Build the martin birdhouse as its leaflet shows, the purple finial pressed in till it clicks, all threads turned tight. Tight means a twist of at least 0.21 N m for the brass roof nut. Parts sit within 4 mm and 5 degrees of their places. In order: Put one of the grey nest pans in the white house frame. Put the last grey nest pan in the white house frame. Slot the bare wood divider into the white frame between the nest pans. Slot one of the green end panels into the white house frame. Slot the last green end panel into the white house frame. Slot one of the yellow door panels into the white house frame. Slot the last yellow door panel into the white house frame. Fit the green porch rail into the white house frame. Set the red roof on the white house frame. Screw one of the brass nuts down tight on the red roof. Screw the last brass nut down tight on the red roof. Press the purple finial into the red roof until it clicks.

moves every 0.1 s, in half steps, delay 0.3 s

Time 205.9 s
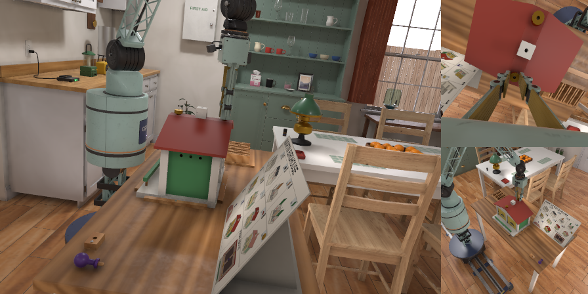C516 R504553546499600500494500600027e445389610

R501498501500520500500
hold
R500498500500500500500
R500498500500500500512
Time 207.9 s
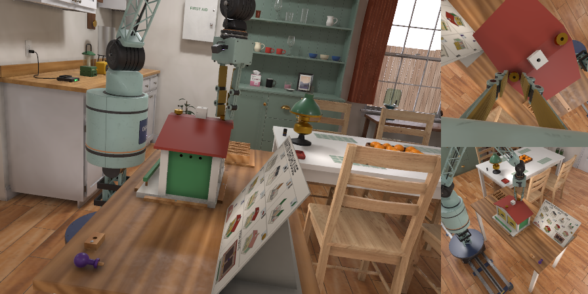C516 R504553547500600500434500575039e445389611

R500500500500416500500
R500500500500418500500
R500500500500418500500
R499500501500418500500
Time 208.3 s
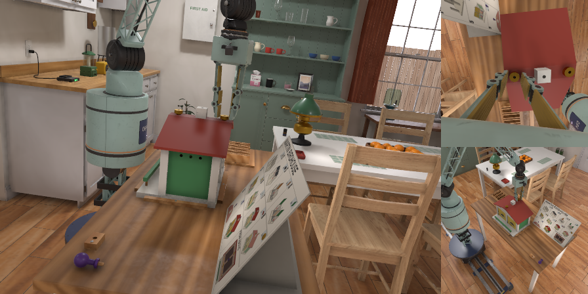C516 R504553547500600500403500524039e445389611

R500500500500416500500
R500500500501416501500
R500500500501418501500
R500500500500418500500
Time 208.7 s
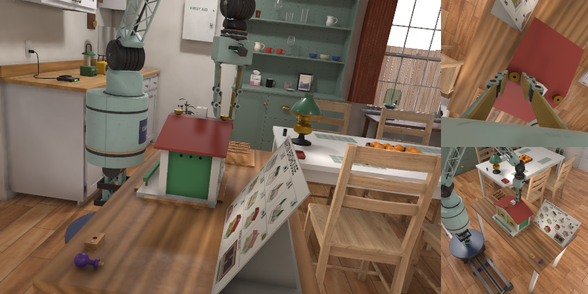C516 R504553547500600500406500465039e445388611

R500500500500416500500
R500500500500416500500
R500500500500418500500
R499500499500418500500
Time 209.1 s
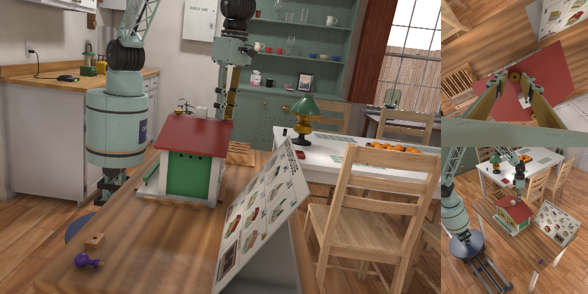C516 R504553547500600500443500418039e445389611

R499500499500418500500
R500500500500416500500
R500500500500416500500
R500500500500416500500
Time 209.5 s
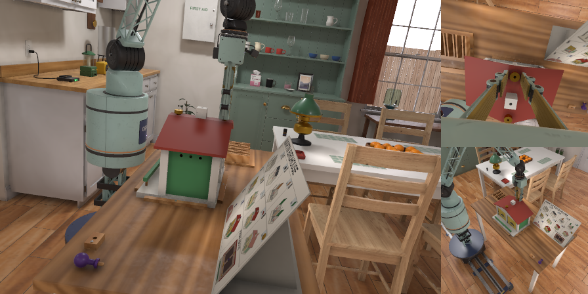C516 R504553547500600500499500400039e445389611

R501500499501418501500
R500500500501418501500
R500500500500418500500
R500500500500440500500
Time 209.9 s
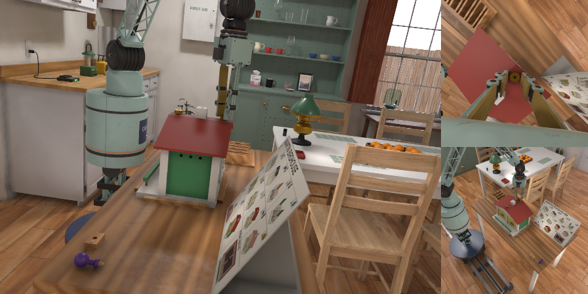C516 R504553547500600500557500418039e445388611

hold
R500500500500496500500
R499500501500500500481
R500500500
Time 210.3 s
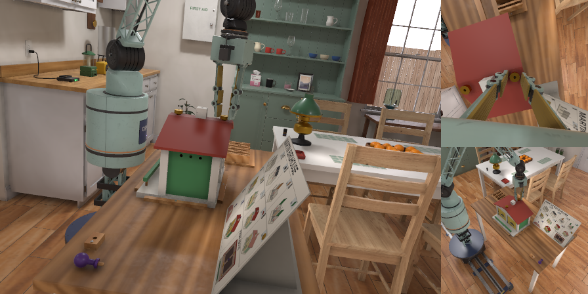C516 R504553546499600500589500454039e445389611

hold
hold
hold
hold
